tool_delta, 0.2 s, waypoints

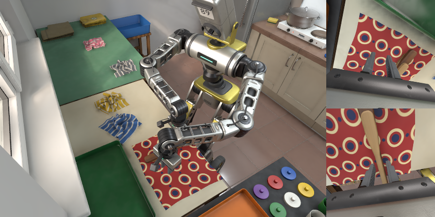R 70 835 610, 0 100 0, -49 0 87, 29. L 17 800 430, 0 100 0, -68 0 73, 29. Base. Camera 919, 0 72 70, 100 0 0

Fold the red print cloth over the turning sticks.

R479530501500500500500 L501537504500500510500 B500500500
